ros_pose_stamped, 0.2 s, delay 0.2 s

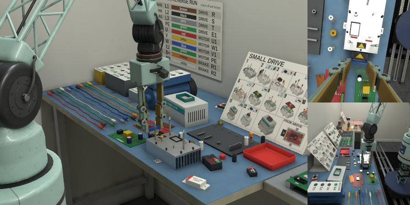R 645 324 82, 0 -2 -100, -100 1 0, 49. Base. Camera -235 -977 734, 53 78 -34, 82 -57 -3
pose: {position: {x: 0.6448, y: 0.3245, z: 0.0824}, orientation: {x: 0.703, y: -0.711, z: 0.008, w: 0.008}}
gripper: {position: 0.0488}
base: {forward: 0.0000, left: 0.0000, turn_left: 0.000}

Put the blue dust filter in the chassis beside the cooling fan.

pose: {position: {x: 0.6452, y: 0.3246, z: 0.0707}, orientation: {x: 0.703, y: -0.711, z: 0.007, w: 0.006}}
gripper: {position: 0.0457}
base: {forward: 0.0000, left: 0.0001, turn_left: 0.000}
